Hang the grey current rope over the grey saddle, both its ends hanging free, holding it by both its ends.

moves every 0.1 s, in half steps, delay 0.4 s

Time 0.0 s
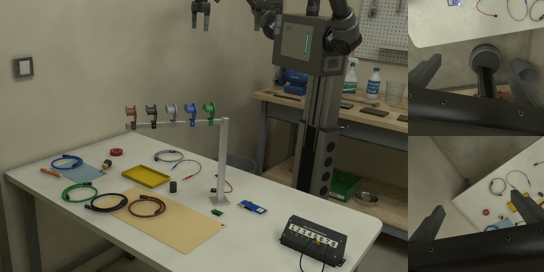C520 R499551773500600500549500413110e537481825 L563538653500600500451500587110e622478678

hold
B504500499
B513500495
B525500491
B538500486
B548499483
B554499480
B558499480
R501500503 B560499479
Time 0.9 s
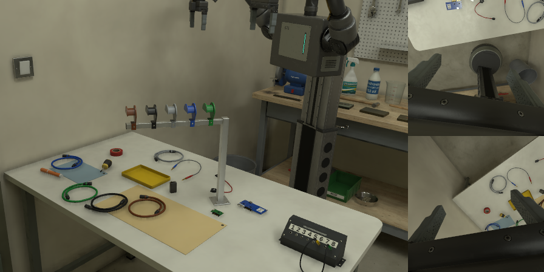C520 R494550773499600500547500412110e532481824 L556537652499600500452500588110e615478675

B557499479
L507496505 B553499481
B544499484
B533499488
B522500493
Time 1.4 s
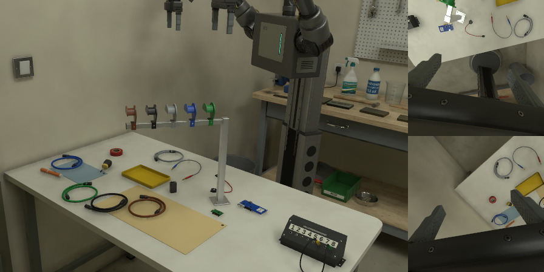C520 R467551770500600500541500409110e509481819 L520539645500600500458500591110e581478665

L514494503
hold
hold
hold
hold
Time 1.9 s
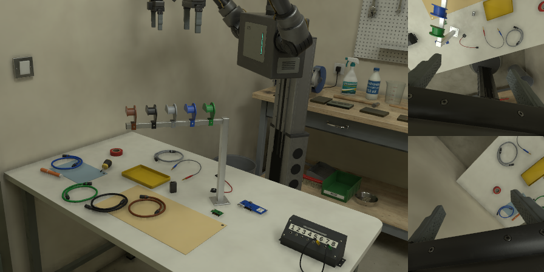C520 R446552770501600500536500407110e492481816 L492539642501600500464500593110e556478659

hold
hold
L500500500
R506496500
hold
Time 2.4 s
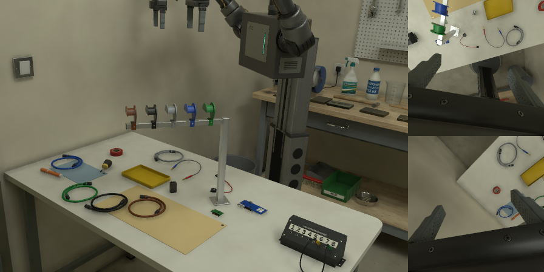C520 R448551770500600500536500407110e492481816 L495538642500600500464500593110e556478658

hold
hold
R496508499 L496508499
R498516499e500516500 L498516499e500516500
R502526501e503528499 L502528501e499530504
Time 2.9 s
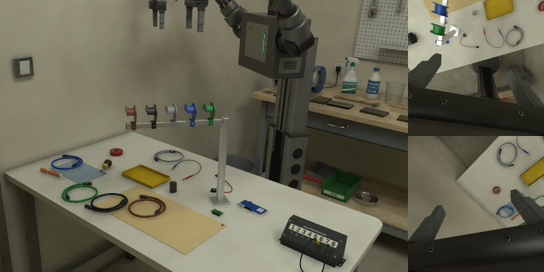C520 R448551770500600500536500407110e492481816 L495538642500600500464500593110e555478658

R504538501e503540499 L504538501e498542506
R502546501e499546502 L502546501e501546498
R500558500e494552504 L500558500e504550489
R498558499e494552504 L498558499e502550488
R498552499e497548503 L498550499e502548494
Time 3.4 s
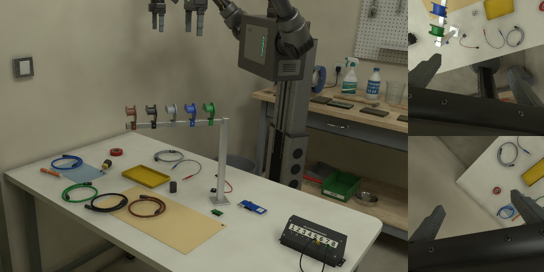C520 R448555770500600500536500407110e492484816 L494543642500600500464500593110e556481658

R500544500e499546502 L500544500e500546500
R502544501e500546500 L502544501e500546500
R502542501e501546498 L504542501e499546502
R500544500e501546498 L502544501e499546502
R500546500e500546500 L500546500e499546502
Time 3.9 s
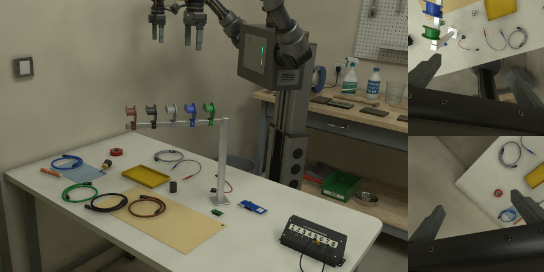C520 R448568770500600500536500407110e491496817 L494556642500600500464500593110e556492656

R500548500e499548502 L498548499e500546500
R500544500e500544500 L500544500e499544502
R500542500e501544498 L502542501e499544502
R500546500e500546500 L502546501e500546500
R502548501e499548502 L500548500e501548498
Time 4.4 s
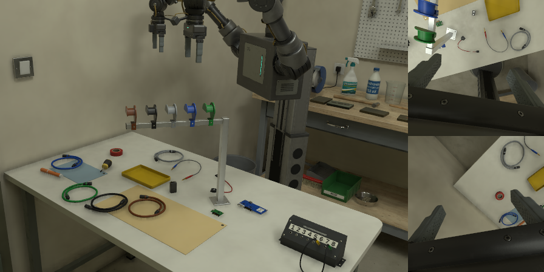C520 R448579770500600500536500407110e491507817 L494567642500600500464500593110e556504657

R500548500e500546500 L500548500e500548500
R500546500e500546500 L500546500e499546502
R500544500e501546498 L500544500e499546502
R502542501e503544499 L500542500e499544504
R500534500e506540496 L502534501e496542511
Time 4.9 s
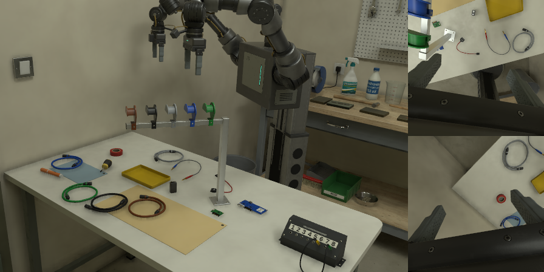C520 R448589770500600500536500407110e491519817 L494577642500600500464500593110e556515656

R500524500e506530496 L502524501e498532512
R500512500 L500512500e497516508
hold
hold
R509512499499484502491 L488518511502510501490
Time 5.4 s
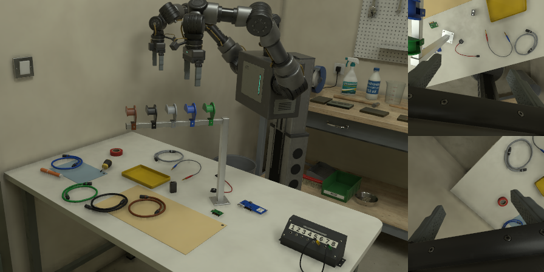C520 R448601770500600500536500407110e492530816 L494588642500600500464500593110e556526657

R516526495499464502475 L473538525504520501474e492510493
R523544489501442504500 L457562538504532501500e483520488
R526556486501430504470 L448574548505538504473e472530484
R530562481503424505500 L444582553505542504500e464538482
R531566477503420505487 L446586554507544504486
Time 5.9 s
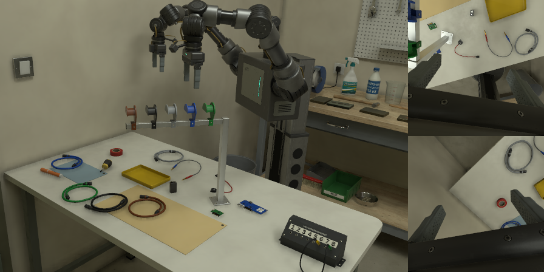C520 R449603770499600500542500409107e492532817 L493591644500600501467499595103e555529658

R530568474503420505500 L448588554506546506500e456552481
R527572475503422505489e472532497 L452590555506546506489e455558483
R526574473504422506500e468534487 L453590558506544506500e452562486
R524576472504422506492e472530478 L456588557506544506491e452562492
R524576468506424506500 L457590557506544508500
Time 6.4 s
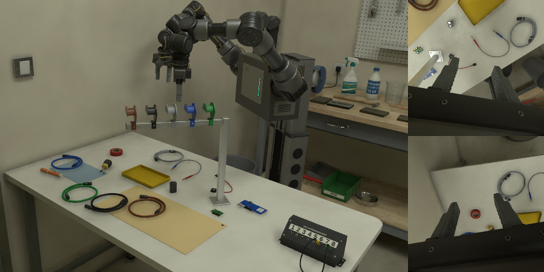C520 R456617765495600500587504451058e490534820 L480610656499600505501495600056e548536655

R524578466506424506493 L460590556506544508493
R525578464506424506500 L462590557506544508500
R524582466506424506495 L464592557504544508495
R522582465508426507500 L466592558503542509500
R522584465511426506497e475554443 L466594558505542510497
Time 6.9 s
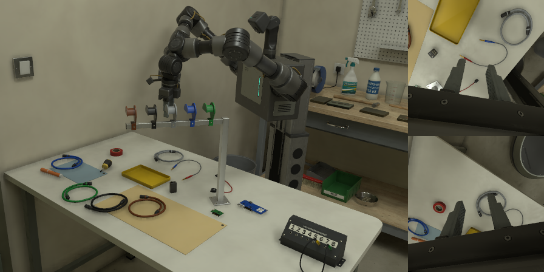C520 R462636758490600500598510516033e483541816 L469632670497599511539491592029e536551653

R522584461511426506500 L466592556505542510500
R522586461511426506500 L469594555505544510500
R520586460510426508500 L468594557502544511500
R520586460510428508500 L472594558502542511500e466578531
R512584458511434506500e489574439 L479586556502538511500e472576526
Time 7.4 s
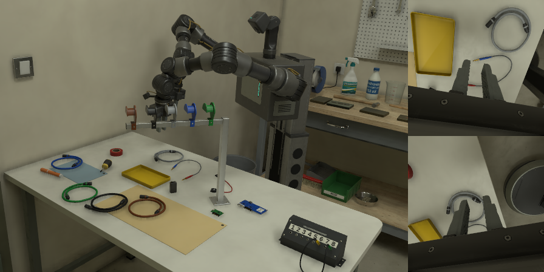C520 R467656749486599499568510573024e478551803 L460655684495599516570492571021e525565658

R506578458511442506500e485584451 L489578551503534509500
R501566460509452505500e487580464 L496566543503528509500
R498550468507462504500 L500550538502522507500
R498530480503478503500 L503530522501512504500
L501510509
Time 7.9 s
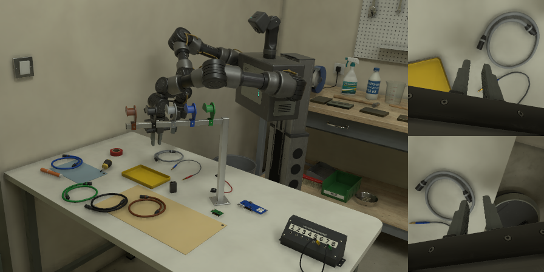C520 R471675740481598499519505598024e475566786 L454676697494598521589496545021e516583666

hold
hold
hold
R497512495500502500500 L499514497500502500500
R495524490e493534496 L499530496e499534497
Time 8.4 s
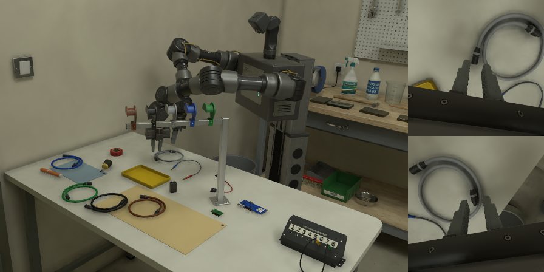C520 R471686734479598499492500600024e473578779 L454686704493597523595500530021e514591670

R495532490500502500500e490548499 L501540496
R494532492e492542499 L501538498
R497528495500502500500 L497534501500502500500
R501524498 L496530501
R503520499 L494524498
R501518498 L495520496500500500479
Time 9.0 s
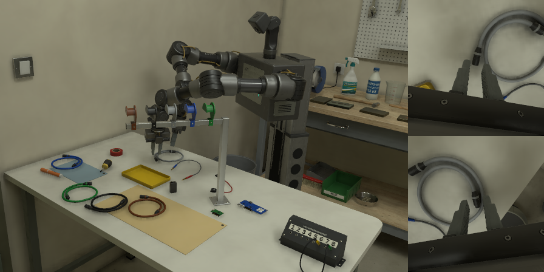C520 R470690732479598499493500600024e472584779 L454691703493597523596500529021e514596670

R501514498 L498512499
R500510500 L504506501
hold
hold
L502500501
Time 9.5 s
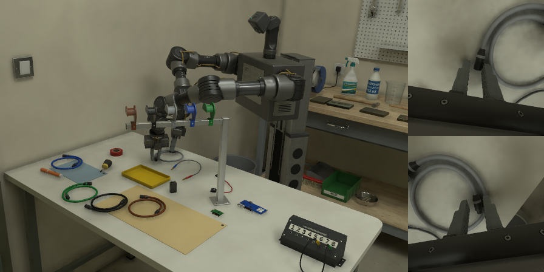C520 R470696731479598499494500600024e472589778 L452698703493597523596500528021e513601672

hold
hold
hold
hold
hold
R501498496
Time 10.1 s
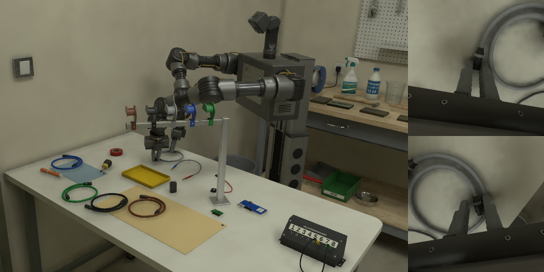C520 R470697731479598499494500600024e472590778 L453699703493597523596500528012e513602672

R502500482
R504502470
R505506472
R503510484
R502512494 L500498500
R503512497498500499475
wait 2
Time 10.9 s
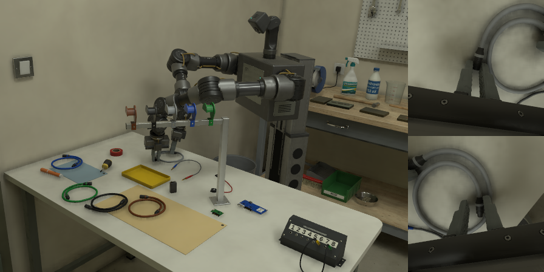C520 R471698727479598499494499600024e473591774 L453699703493597523596500528012e513602672

hold
hold
hold
hold
hold
L499502497
